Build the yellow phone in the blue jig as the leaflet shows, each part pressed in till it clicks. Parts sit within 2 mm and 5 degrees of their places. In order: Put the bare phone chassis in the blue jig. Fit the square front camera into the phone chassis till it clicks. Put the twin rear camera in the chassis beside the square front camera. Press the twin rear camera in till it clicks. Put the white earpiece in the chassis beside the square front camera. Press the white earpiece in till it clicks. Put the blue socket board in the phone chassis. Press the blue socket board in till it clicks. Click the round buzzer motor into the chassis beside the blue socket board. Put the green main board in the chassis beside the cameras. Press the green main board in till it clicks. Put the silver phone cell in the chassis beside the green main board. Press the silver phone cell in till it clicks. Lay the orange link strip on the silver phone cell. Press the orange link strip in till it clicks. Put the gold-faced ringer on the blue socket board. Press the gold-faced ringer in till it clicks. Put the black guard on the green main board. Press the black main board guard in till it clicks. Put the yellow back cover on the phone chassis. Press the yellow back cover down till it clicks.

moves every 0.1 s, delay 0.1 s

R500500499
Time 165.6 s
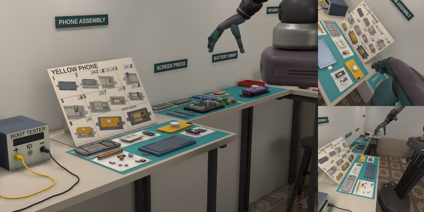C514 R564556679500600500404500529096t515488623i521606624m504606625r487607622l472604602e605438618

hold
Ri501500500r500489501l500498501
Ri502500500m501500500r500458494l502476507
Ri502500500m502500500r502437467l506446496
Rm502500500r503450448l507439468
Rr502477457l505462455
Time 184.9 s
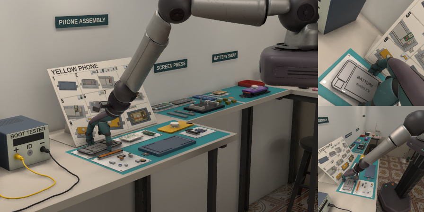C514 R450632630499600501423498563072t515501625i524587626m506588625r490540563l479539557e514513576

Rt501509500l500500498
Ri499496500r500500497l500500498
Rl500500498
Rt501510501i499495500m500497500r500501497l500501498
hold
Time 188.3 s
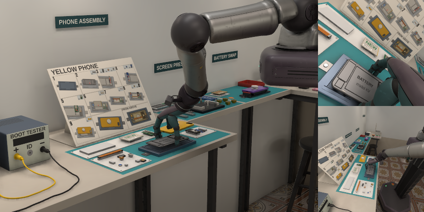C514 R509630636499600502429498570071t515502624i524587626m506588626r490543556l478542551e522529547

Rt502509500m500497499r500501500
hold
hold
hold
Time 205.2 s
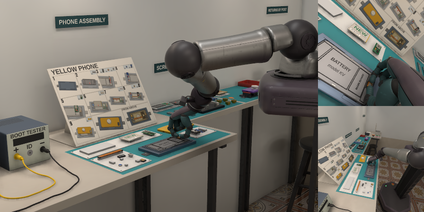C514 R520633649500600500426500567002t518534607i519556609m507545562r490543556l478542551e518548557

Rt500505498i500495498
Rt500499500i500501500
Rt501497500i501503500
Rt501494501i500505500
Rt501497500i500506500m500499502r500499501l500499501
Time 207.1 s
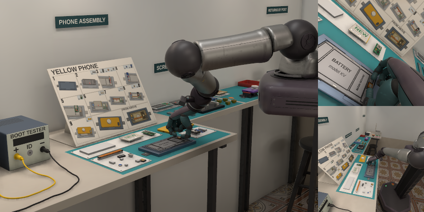C514 R519632649500600500426500567013t517527607i517567608m506544574r490540566l478539559e519547556

R465478472500476500500
R455483464500467500500
R450487461499461500500
R449491459499458501500e504503491
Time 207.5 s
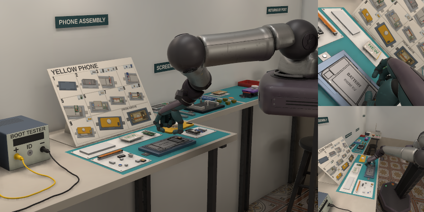C514 R508626640501600500411500546020t517523606i517571608m506544574r490540566l478539559e520543551

R449495460499456501500e503509494
R451498460499456501500
R451501461500456500500
R452503461500456500500
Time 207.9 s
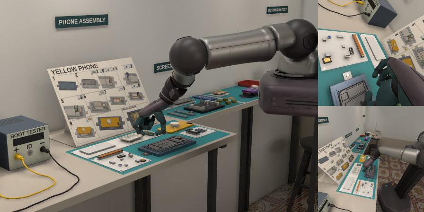C514 R492625627500600500400500501020t517523606i517571608m506544574r490540566l478539559e521544548

R453505462499456501500e498514508
R455509464499458501500
R460512467499461501500
R468515474499469500500
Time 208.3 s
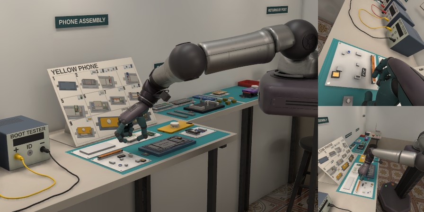C514 R477627615500600500410500455020t517523606i517571608m506544574r490540566l478539559e521548550

R477516481500478500500
R488513490500487500500
R494507495
hold
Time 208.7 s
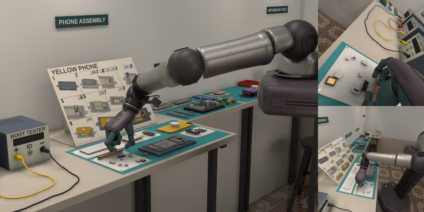C514 R469631609501600500424501435020t517523606i517571608m506544574r490540566l478539559e520552553

hold
hold
hold
R502505501e501507501
R502511501500501501500
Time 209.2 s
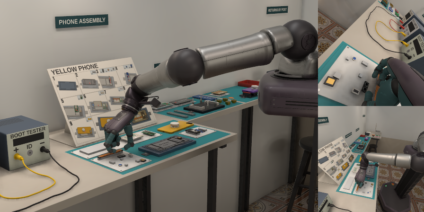C514 R469632609501600500425500434020t517523606i517571608m506544574r490540566l478539559e520552554

R502514500
R501513500
R501508500
hold
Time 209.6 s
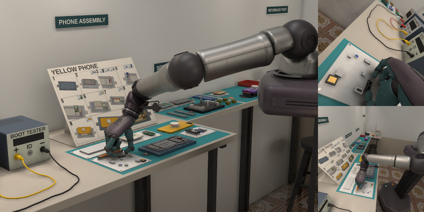C514 R469636609500600500424500435020t517523606i517571608m506544574r490540566l478539559e520555554

hold
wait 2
Rt500505500i500495500
hold
Ri500495500
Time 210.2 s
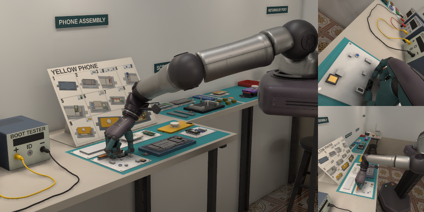C514 R469637609500600500424500435019t517523606i517570608m506544574r490540566l478539559e520555554

Rt500502500i500495500
Ri501495500
Rt500502500i500497500
Rt500500499i500498499m500500499
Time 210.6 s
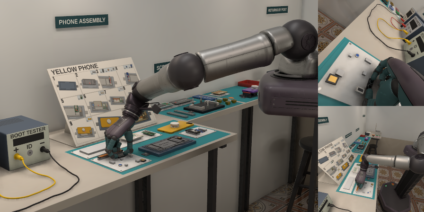C514 R469637609500600500424500435012t517527607i517565608m506544574r490540566l478539559e520555554

Rt500501499i500498498m501500497r500500497l501501498
hold
Rt501503499i501496499m500500497r500500497l501500497
Rm500500497r500500497l500500498
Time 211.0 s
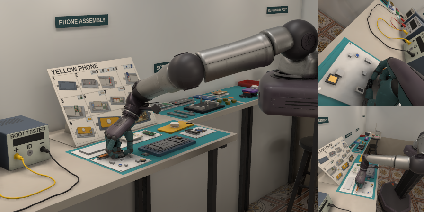C514 R469637609500600500424500435012t517527606i518564608m507544572r490540564l479540558e520555554

Rm500500497r500500497l500500498
Rm500500497l500501498
hold
Rm500500498r500501499l500501498
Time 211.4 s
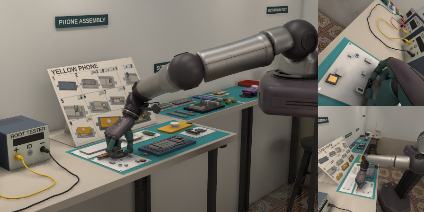C514 R469636609500600500424500435011t518528607i518565608m506544568r490540560l479540555e520555554

hold
R501499501
R503495502
R507488505499501500500
R517482511500507500500t499502499i500495498r500501499
R530478520500516500500e500488493
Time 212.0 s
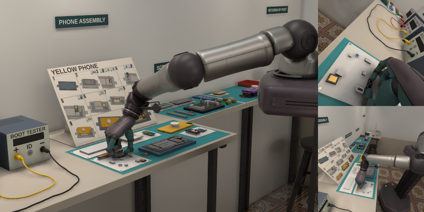C514 R470636609500600500424500435011t518528607i518565609m506544566r490541560l478541553e520555554

R543479527500526500500e502487488
R553482534500535500500e502487489
R557486537500541500500e501485492
R558489538500544500500e500484495
